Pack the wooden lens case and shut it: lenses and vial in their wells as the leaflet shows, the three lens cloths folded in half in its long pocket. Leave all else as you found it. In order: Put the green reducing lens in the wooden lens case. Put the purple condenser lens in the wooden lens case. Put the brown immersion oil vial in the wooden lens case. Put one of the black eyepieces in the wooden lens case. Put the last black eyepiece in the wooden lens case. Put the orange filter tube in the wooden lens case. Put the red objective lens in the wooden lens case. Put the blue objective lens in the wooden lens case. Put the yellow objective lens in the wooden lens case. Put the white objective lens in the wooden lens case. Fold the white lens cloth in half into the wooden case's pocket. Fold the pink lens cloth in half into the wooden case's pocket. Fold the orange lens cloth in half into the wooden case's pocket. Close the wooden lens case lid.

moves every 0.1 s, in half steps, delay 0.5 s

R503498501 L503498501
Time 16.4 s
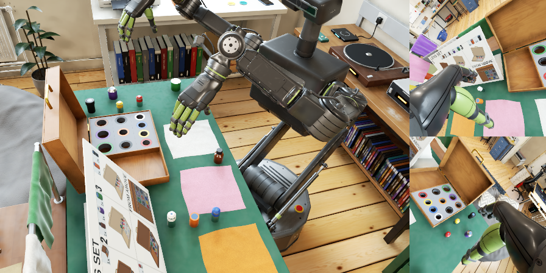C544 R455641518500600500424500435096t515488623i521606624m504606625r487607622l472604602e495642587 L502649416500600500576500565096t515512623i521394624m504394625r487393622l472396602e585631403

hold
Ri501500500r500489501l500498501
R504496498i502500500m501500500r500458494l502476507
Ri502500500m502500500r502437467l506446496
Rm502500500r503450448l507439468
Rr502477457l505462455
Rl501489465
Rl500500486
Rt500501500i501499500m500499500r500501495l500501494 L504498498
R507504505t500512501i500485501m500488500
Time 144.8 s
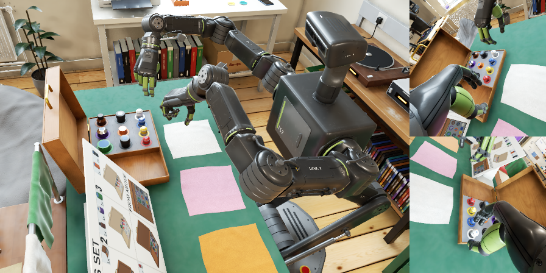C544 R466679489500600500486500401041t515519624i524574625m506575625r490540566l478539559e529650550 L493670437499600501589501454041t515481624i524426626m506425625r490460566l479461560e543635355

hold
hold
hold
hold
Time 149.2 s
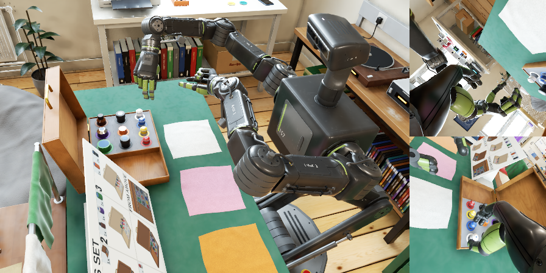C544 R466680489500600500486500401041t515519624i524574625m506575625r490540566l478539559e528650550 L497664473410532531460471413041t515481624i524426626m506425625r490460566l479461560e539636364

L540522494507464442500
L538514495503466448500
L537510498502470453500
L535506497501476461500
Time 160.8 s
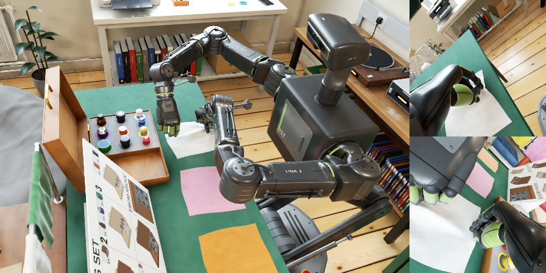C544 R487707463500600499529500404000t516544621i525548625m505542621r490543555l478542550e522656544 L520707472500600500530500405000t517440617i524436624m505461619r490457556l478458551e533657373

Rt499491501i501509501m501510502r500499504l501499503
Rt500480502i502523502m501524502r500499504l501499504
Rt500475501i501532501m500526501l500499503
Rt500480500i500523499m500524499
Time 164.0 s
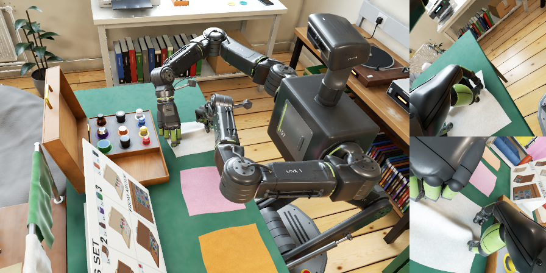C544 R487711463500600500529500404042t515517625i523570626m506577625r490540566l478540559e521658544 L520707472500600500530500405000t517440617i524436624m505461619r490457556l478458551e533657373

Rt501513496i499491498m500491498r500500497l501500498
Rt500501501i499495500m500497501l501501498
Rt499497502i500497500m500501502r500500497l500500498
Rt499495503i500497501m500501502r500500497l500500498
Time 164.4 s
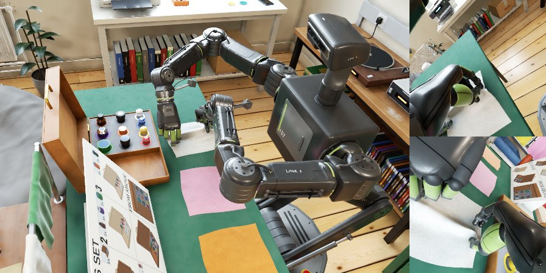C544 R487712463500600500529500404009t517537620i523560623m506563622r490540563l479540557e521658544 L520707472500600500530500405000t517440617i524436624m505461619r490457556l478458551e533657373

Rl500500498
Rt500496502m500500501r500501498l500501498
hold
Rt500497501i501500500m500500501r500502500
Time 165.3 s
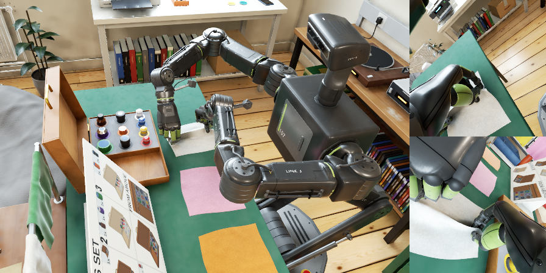C544 R487711463500600500529500404003t516538622i523555624m506557624r490541558l479541552e521658544 L520707472500600500530500405000t517440617i524436624m505461619r490457556l478458551e533657373

Rt500490502r500500502
Rt500490501i500503500m500504501
Rt500490501i500500501m500502501
Rt500490501i500498500m500501501r500501502
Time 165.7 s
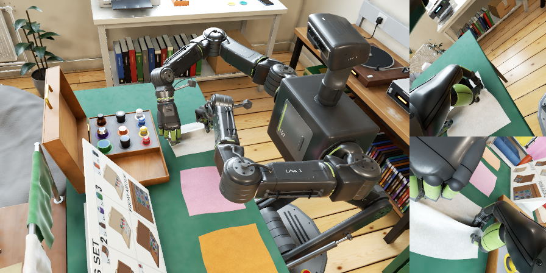C544 R487711463500600500529500404022t515531623i524569625m506567624r491540563l479539559e521658544 L520707472500600500530500405000t517440617i524436624m505461619r490457556l478458551e533657373

Ri501497500m500500501
Ri501496500
Ri500495500m500499501
Rt499495501
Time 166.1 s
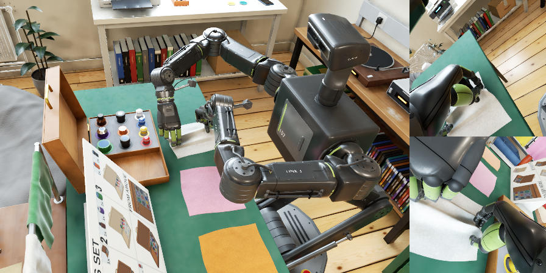C544 R487711463500600500529500404031t515527624i523574625m506571625r491540565l479539559e521658544 L520707472500600500530500405000t517440617i524436624m505461619r490457556l478458551e533657373

Ri499497500m501499501
Rt500484500i500511500m501512500
Rt500482500m501514500
R500502504t500482500m500515500
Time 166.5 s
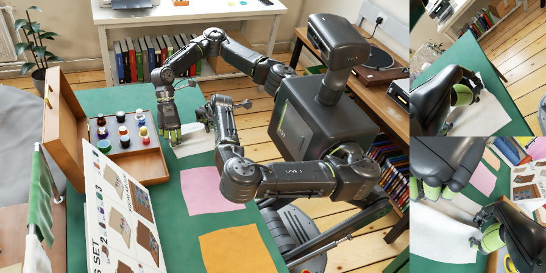C544 R487711463500600500529500404031t515524624i524570626m506570625r491540566l479539559e521658544 L520707472500600500530500405000t517440617i524436624m505461619r490457556l478458551e533657373

R500502504t500486500m500510500
R500502504
R500502504t500497500i500499500
R501502506t500509500i500497500m499496500r499500499
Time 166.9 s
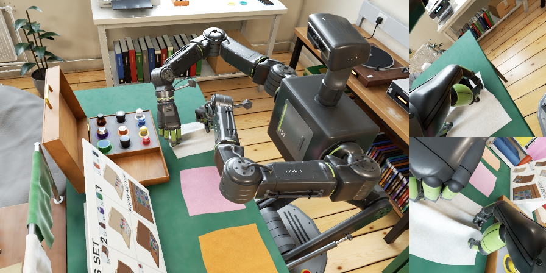C544 R487711463500600500529500404045t515517624i524576626m507577625r491540566l479539559e521658544 L520707472500600500530500405000t517440617i524436624m505461619r490457556l478458551e533657373

R501502506t501520498i499492499m499490499r499500497l500501498
R500502504t502529495i499488498m499485497l501500497
R501502502i499490498m500487497r500500497l501501497
R504498498t500492501i501508501m500504501r500500502l500500502
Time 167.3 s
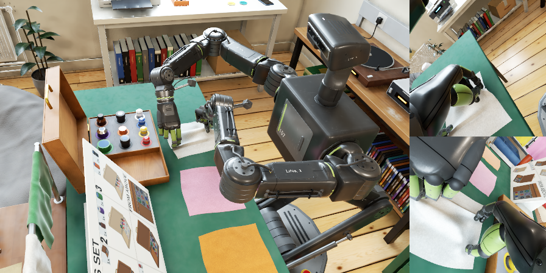C544 R487711464500600500529500404059t515508625i524579625m507584625r491540566l479539559e522658544 L520707472500600500530500405000t517440617i524436624m505461619r490457556l478458551e533657373

R502490499t499480503i501512501r500500502l500500502
R502486499i501514501l500499503
R502484499t499493500i500505500r500500501
R502486499i500500501
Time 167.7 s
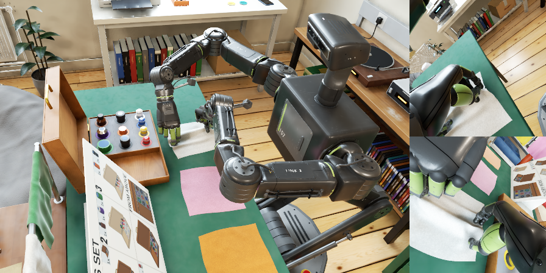C544 R487711465500600500529500404021t516533621i523568624m506571623r490540563l479540557e522658545 L520707472500600500530500405000t517440617i524436624m505461619r490457556l478458551e533657373

R502490499i500498500
hold
hold
hold
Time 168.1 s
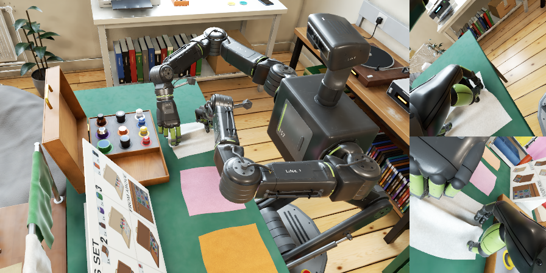C544 R487709465500600500529500404051t515514624i524581625m506579625r490540565l478539559e522658545 L520707472500600500530500405000t517440617i524436624m505461619r490457556l478458551e533657373

R508494486501500502500t500503500i500499500m500499500
R512490473503500501500t501508500i500496500m500497500r500500499l501500499
R514494467t500504500i500498500m500499500r501500500e488488486
R512502468t500509499i499495499m500496499r500500498l500501498
R510510481t500497500i500501500m500500501r500500501l500500501
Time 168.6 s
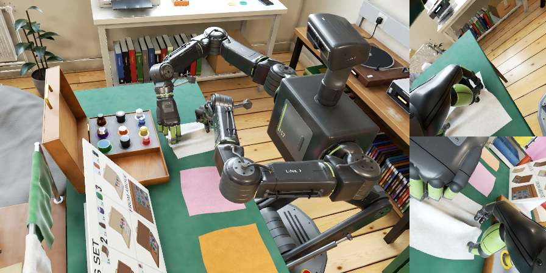C544 R487709465500600500529500404050t515514624i524579625m506579625r490540566l478539560e522657545 L520707472500600500530500405000t517440617i524436624m505461619r490457556l478458551e533657373

R505514493m500501501l500500501
R503514501
R503510501
R502506499
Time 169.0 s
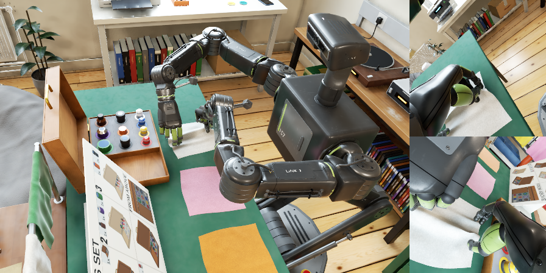C544 R489708460500600501529501404043t515519624i524577625m506577625r490540565l479539559e520656542 L520707472500600500530500405000t517440617i524436624m505461619r490457556l478458551e533657373

hold
hold
Rt500505500i500495500m500496500
hold
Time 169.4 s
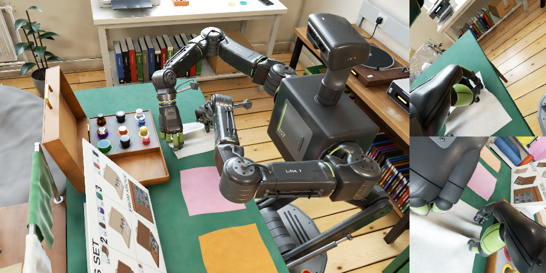C544 R489711458500600501529501404046t515517624i524578625m506577625r490540566l479539560e519657542 L520707472500600500530500405000t517440617i524436624m505461619r490457556l478458551e533657373

Rm500495500
Rt500504500i500495500
Rm501500500
Rt500504500i500496500
Ri500496500
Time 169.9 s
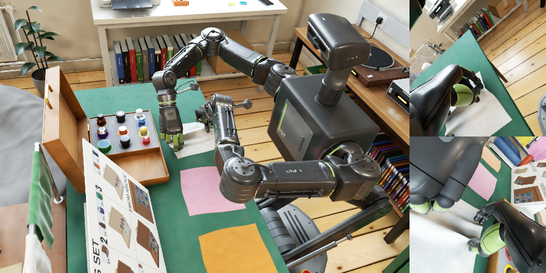C544 R489711458500600501529501404043t515518624i524575625m506576625r490540566l479539560e519657542 L520707472500600500530500405000t517440617i524436624m505461619r490457556l478458551e533657373

R503504501t499504500i500495500
Rt499505500i500495500
Rt499500500i500494500m499500500
Rt500505499i499496499m499497500
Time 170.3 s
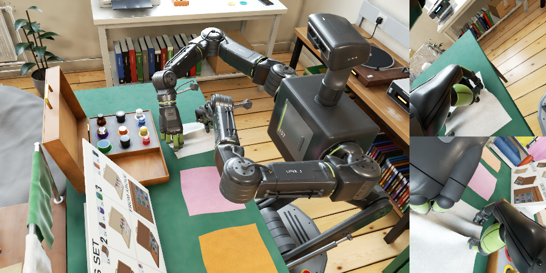C544 R489711458500600501529501404037t516521624i524570625m506576625r490540566l479539560e519657542 L520707472500600500530500405000t517440617i524436624m505461619r490457556l478458551e533657373

Rt501518495i499490497m499491498r500500497l500500498
R502504504503498501500t503529490i498485495m500485496l501500497
Rt503528489i498483494m500486495r500500497
Rt502518493i498488496m500490497r500500497l501501497
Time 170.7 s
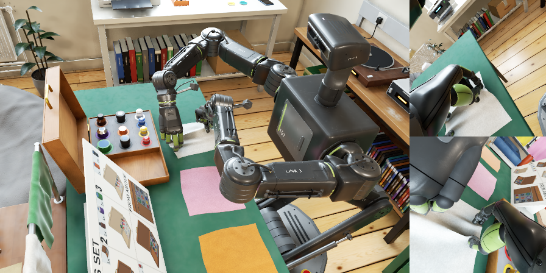C544 R489711458500600501529501404033t515524625i524568626m507576625r490540566l479539560e519657542 L520707472500600500530500405000t517440617i524436624m505461619r490457556l478458551e533657373

Ri498489497m500494499r500500497
Rt502511496i498488497r500500497l500500498
Rt502513495i498486496m500495499r500500497l500500498
Rt503515494i498485495m499494499l500500498
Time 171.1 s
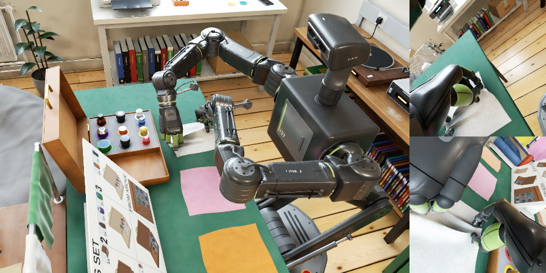C544 R489712458500600501529501404002t517544619i523557623m506564622r490540564l479539557e519657542 L520707472500600500530500405000t517440617i524436624m505461619r490457556l478458551e533657373

Rt503516492i498484494m499494498r500501497l500501498
Rt503516492i497484494m500494498l500501498
Rt503514493i497487495m500494498
R502502499r499501499l500501499
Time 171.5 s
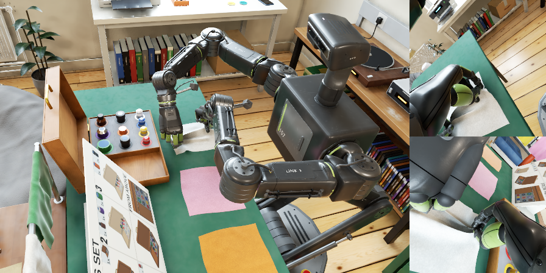C544 R489711458500600501530502404000t516548619i523557624m506558621r490540560l479540555e519657542 L520707472500600500530500405000t517440617i524436624m505461619r490457556l478458551e533657373

Rt504514493i498487495m500493498
R502500499m500493497r500501499 L502496499
R502496499t504515492i497487494m500492497r500502499 L503492496
R502486499t504516492 L503484494
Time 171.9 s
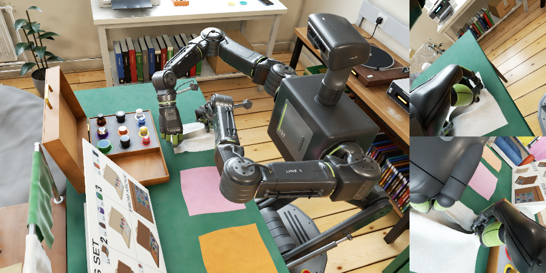C544 R489711458500600501530501404000t515552618i522551624m506555621r490541557l478541552e519657542 L520707472500600500530500405000t517440617i524436624m505461619r490457556l478458551e533657373

R500474500 L501476490
R500464500i498486494m500492496 L502470487
R500458500 L501468486
R499456498498500501500t502488506i503502501m501504503r500499502l500499502 L504466486
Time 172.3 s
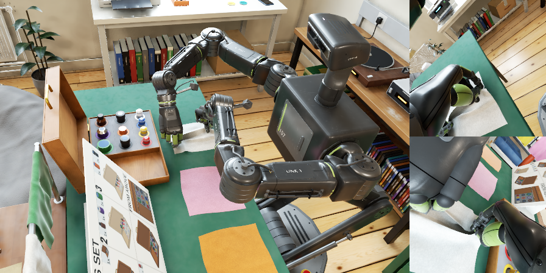C544 R489711458500600501530502404000t515552619i524549624m506555622r490542556l478541551e519657542 L520707472500600500530500405000t517440617i524436624m505461619r490457556l478458551e533657373

R499458498t502492505i503497500m501500502r500497510l501498508 L504466486
R500458500t502492505i502500501m501499502l501498508 L504466486
R499458498m501495500e502482499 L503466485
R499458498499500498500m500495500e500480496 L506466485
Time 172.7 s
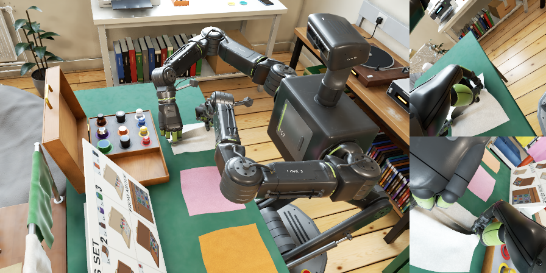C544 R489706458500600502530502404000t513552619i521550625m505555623r490543556l478542551e519655542 L520702470500600500530500405000t517440617i524436624m505461619r490457556l478458551e534654370

R499468498t501500499i499496498m500497498 L505476488
Rt501501499i499497498m500498498r500500498l500500498 L502488495
hold
Rt501502500m500498499r500500497l500500497
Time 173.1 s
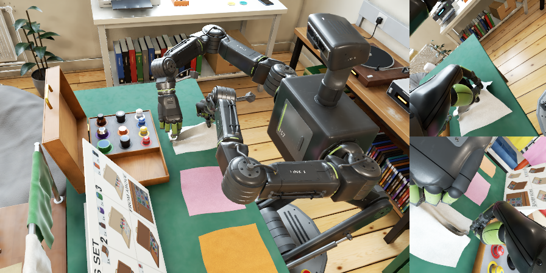C544 R488697459499600501530501404000t514547623i525551626m506556626r490540565l479539559e520652542 L520695467500600500530500405000t517440617i524436624m505461619r490457556l478458551e535651368

Ri499497499
Rr500501498l500501498
Rt501501500r500501498
hold
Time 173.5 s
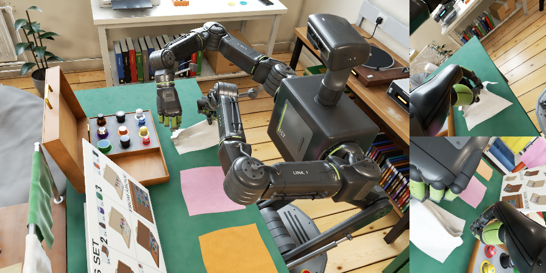C544 R488692458500600500530500404000t514546623i524551625m506554625r490540565l479539558e520651541 L521691465500600500530500405000t517440617i524436624m505461619r490457556l478458551e535650367

Ri500497500
Rt500499500i500499500m499499499 L502494499
R500496500t500488501i501509501m500508500r500500502l501500501 L501486497
R497496504t500476501i501521501m500515500r500499503l500500502 L499474494
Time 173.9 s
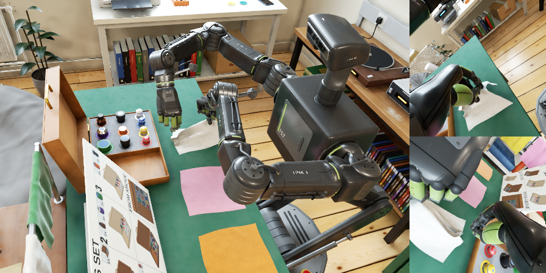C544 R488692458500600500530500404000t514546623i524552625m507555626r490541561l478540555e520651541 L521692465500600500530500405000t517440617i524436624m505461619r490457556l478458551e535650367

R494496506t501472501i501529501m500519500r500498503 L497462490
R490496508t500478500i500518499m500518500r500499503l500500502 L496452489
R490496508i498509499 L495446487
R490498508t500495500i498502499 L495444487
R490498508i499501499m500501500r500501501l500499501 L498444488
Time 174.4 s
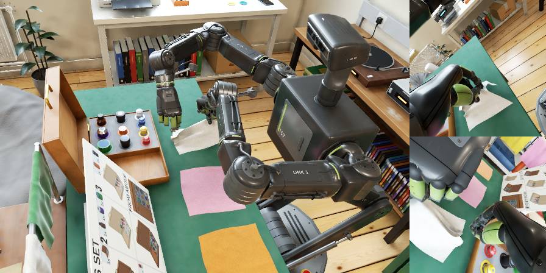C544 R488692459500600500530500404002t514540624i525556626m506559625r490541562l479540556e520651541 L520690465500600500530500405000t517440617i524436624m505461619r490457556l478458551e535648367

R489496509 L495444487
R489496509 L495446487
R490496508l501500501 L496448489e507474501
R494496506 L496454489e508474502
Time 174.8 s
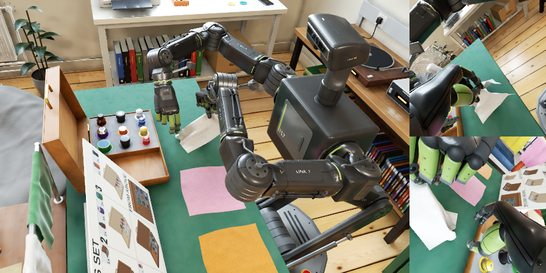C544 R485692460500600500530500404049t515515624i525579626m506579626r490540565l478540558e519651541 L519680463500600500530500405000t517440617i524436624m505461619r490457556l478458551e537644366

R495496503 L497462490
R496496502 L499476494
R498496501 L501484497
hold
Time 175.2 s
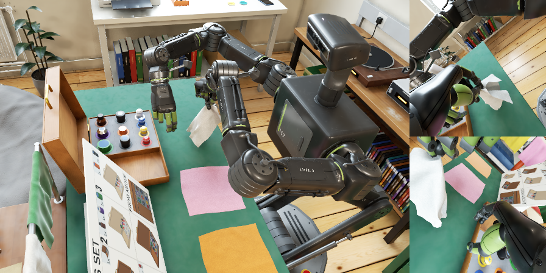C544 R482692462500600500530500405051t515514625i524579625m506579626r490540566l478539559e519651541 L517668460500600500530500405000t517440617i524436624m505461619r490457556l478458551e538639365

hold
hold
hold
hold
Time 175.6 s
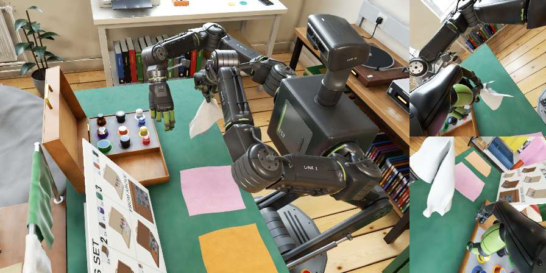C544 R481691463500600500530500405051t515514625i524579625m506579626r490540566l479539560e519651541 L516662459500600500530500405000t517440617i524436624m505461619r490457556l478458551e539636366

hold
hold
hold
hold
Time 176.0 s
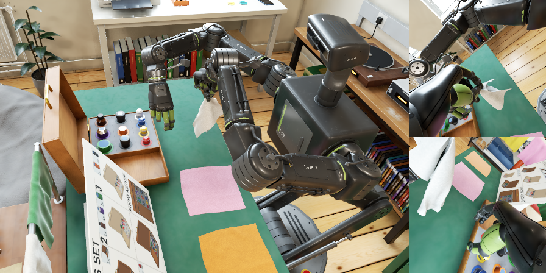C544 R481691463500600500530500405051t515514625i524579625m506579626r490540566l479539560e519651541 L516661459500600500530500405000t517440617i524436624m505461619r490457556l478458551e539636366

hold
hold
hold
hold
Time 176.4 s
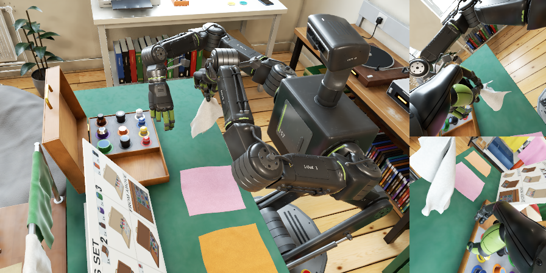C544 R481691463500600500530500405051t515514625i524579625m506579626r490540566l479539560e519651541 L516661459500600500530500405000t517440617i524436624m505461619r490457556l478458551e539636366

hold
hold
hold
hold
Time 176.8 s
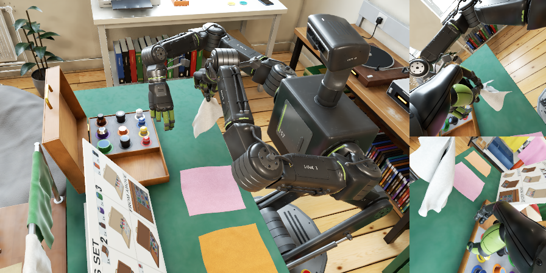C544 R481691463500600500530500404051t515514625i524579625m506579626r490540566l479539560e519651541 L516661459500600500530500405000t517440617i524436624m505461619r490457556l478458551e539636366

hold
hold
hold
hold
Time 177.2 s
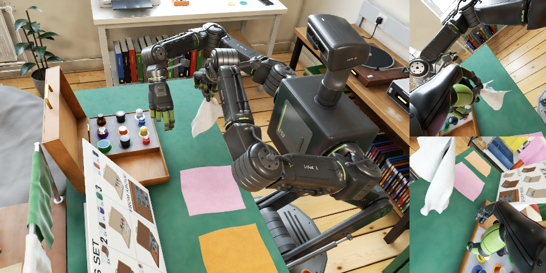C544 R481691464500600500530500404051t515514625i524579625m506579626r490540566l479539560e519651541 L516661459500600500530500405000t517440617i524436624m505461619r490457556l478458551e539636366

hold
hold
hold
hold
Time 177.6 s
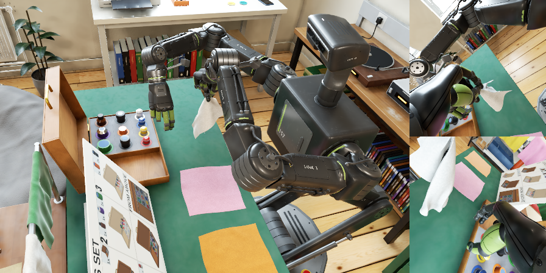C544 R481691464500600500530500404051t515514625i524579625m506579626r490540566l479539560e519651541 L516661459500600500530500405000t517440617i524436624m505461619r490457556l478458551e539636366

hold
hold
hold
hold
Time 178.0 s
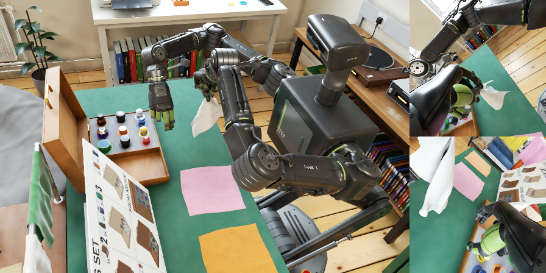C544 R481691463500600500530500404051t515514625i524579625m506579626r490540566l479539560e519651541 L516661459500600500530500405000t517440617i524436624m505461619r490457556l478458551e539636366

hold
hold
hold
hold
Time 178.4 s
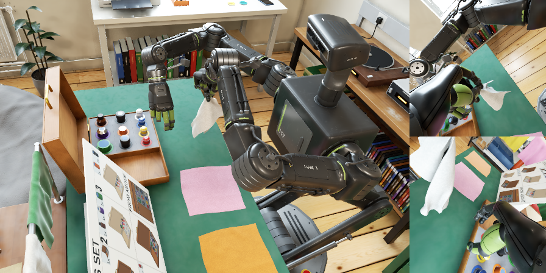C544 R481691463500600500530500404051t515514625i524579625m506579626r490540566l479539560e519651541 L516661459500600500530500405000t517440617i524436624m505461619r490457556l478458551e539636366

hold
hold
hold
hold
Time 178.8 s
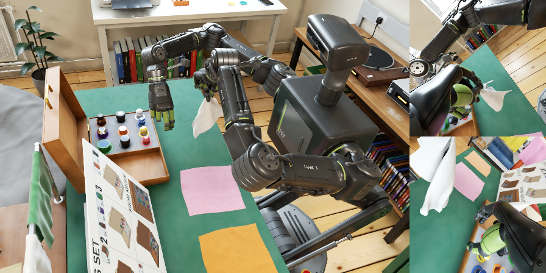C544 R481691463500600500530500404051t515514625i524579625m506579626r490540566l479539560e519651541 L516661459500600500530500405000t517440617i524436624m505461619r490457556l478458551e539636366

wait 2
R504496503501504497500t500494500i500506500m500506500
R507494505501506493500
R511492508499510487500
R512490509499514482500
R514490513499518478500
R517490514499518478500
R517490514499518478500
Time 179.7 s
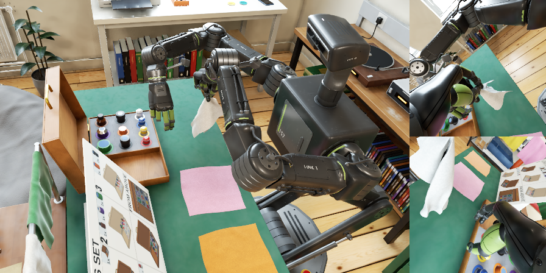C544 R482691464503600500527500404059t515510625i524584625m506584626r490540566l479539560e519651541 L516661459500600500530500405000t517440617i524436624m505461619r490457556l478458551e539636366

R517488514499518478500
R517488514500518475500e510496510
R517490514501518477500
R517490514499518478500
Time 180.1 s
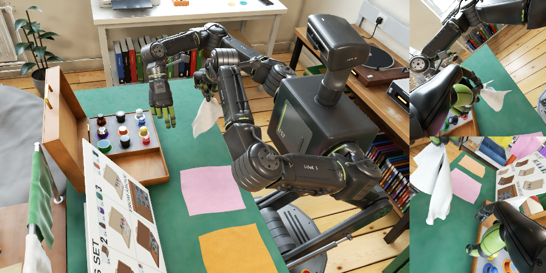C544 R485689467518598498515495401062t515508625i524585625m506585626r490540566l479539560e521652543 L516661459500600500530500405000t517440617i524436624m505461619r490457556l478458551e539636366

R517490514499518478500
R517490514499518478500
R517490514501518477500
R518492515500518475500
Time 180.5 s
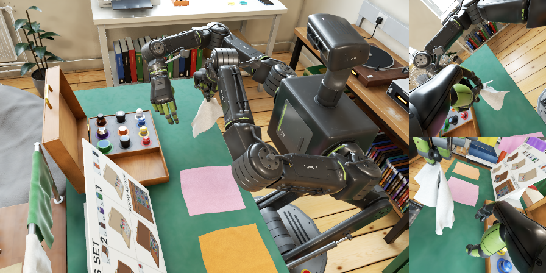C544 R488687470534594494501494400062t515508625i524585625m506585626r490540566l479539560e524652546 L516661459500600500530500405000t517440617i524436624m505461619r490457556l478458551e539636366

R518492513498518476500
R522496511499518478500
R520498507500516479500
R518502504498514480500
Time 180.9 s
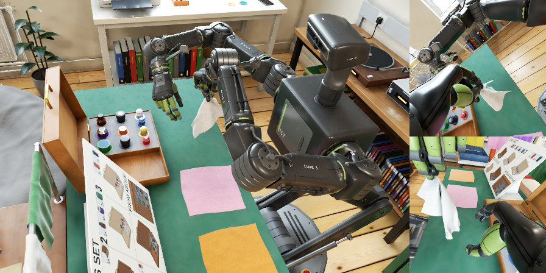C544 R492685473548587488486494401062t515508625i524585625m506585626r490540566l479539560e527654549 L516661459500600500530500405000t517440617i524436624m505461619r490457556l478458551e539636365

R515506498500512484500
R511506496500510488500
R508502498501506493500
R506500499500504496500
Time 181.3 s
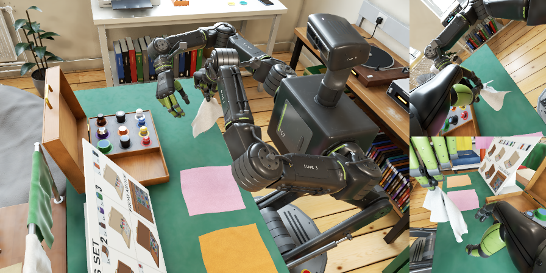C544 R496685475560577481473497404062t515508625i524585625m506585626r490540566l479539560e531656553 L516661459500600500530500405000t517440617i524436624m505461619r490457556l478458551e539636365

hold
hold
hold
R507502496
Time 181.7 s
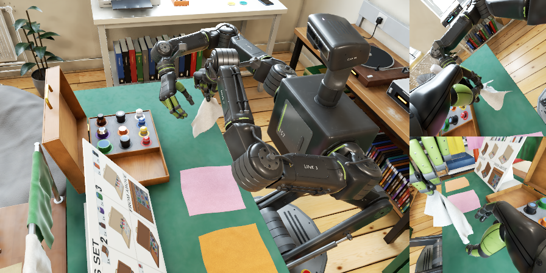C544 R499686475566571476465500406062t515508625i524585625m506585626r490540566l479539560e533657554 L516661459500600500530500405000t517440617i524436624m505461619r490457556l478458551e539636365

R512508493
R522518490
R527524487
R526524490
R522520490
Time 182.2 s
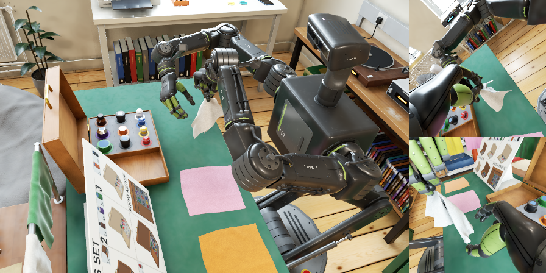C544 R499686475566571475465500406062t515508625i524585625m506585626r490540566l479539560e534657555 L516661459500600500530500405000t517440617i524436624m505461619r490457556l478458551e539636365

R516514491
R513508495
hold
R504500498
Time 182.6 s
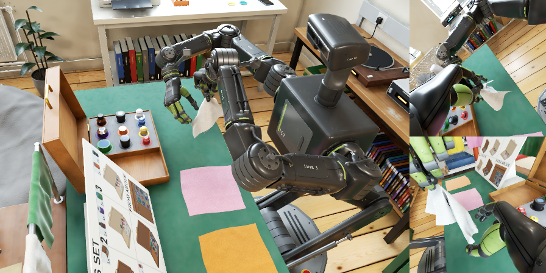C544 R504691473566571475465500406062t515508625i524585625m506585626r490540566l479539560e536659556 L516661459500600500530500405000t517440617i524436624m505461619r490457556l478458551e539636365

hold
hold
hold
Rt500505500i500494500m500495500
